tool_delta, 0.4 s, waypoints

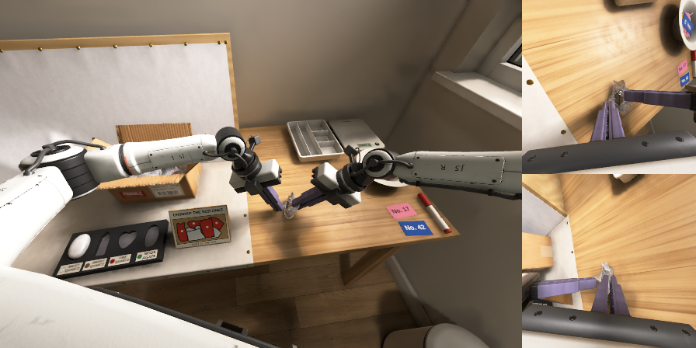R 112 499 329, -55 82 16, 79 57 -22, 6. L 51 502 322, 46 88 -6, 88 -47 -12, 2. Base. Head 15 48. Camera 529, 0 74 67, 100 0 0

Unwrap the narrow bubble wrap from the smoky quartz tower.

R499504503499499500495 L500500500500500500499 B500500500
